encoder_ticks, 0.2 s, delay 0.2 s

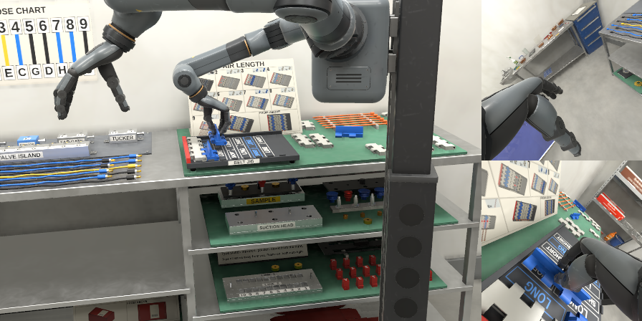R joints 52 62 -66 68 -104 107 -12, 483 -388 92, 0 -2 -100, -88 -47 1, 1, tips 17 38 123, 24 56 125, 6 54 124, -13 50 121. L joints 64 107 -60 105 -98 61 -135, 542 404 352, 0 0 -100, -92 -39 0, 96, tips 17 13 122, 29 -106 123, 6 -107 125, -18 -107 121. Torso joints 767. Base. Camera 38 1457 598, 19 -93 -31, -98 -18 -3
2638,2755,1292,2821,864,3268,1911,1,17,38,123,24,56,125,6,54,124,-13,50,121,2772,3269,1367,3243,937,2740,513,96,17,13,122,29,-106,123,6,-107,125,-18,-107,121,767,0,0,2048

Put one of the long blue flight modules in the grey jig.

2645,2717,1276,2766,838,3251,1887,0,19,57,116,23,44,120,6,51,123,-13,47,119,2771,3271,1367,3245,938,2739,513,96,17,13,122,29,-106,123,6,-107,125,-18,-107,121,767,0,0,2048
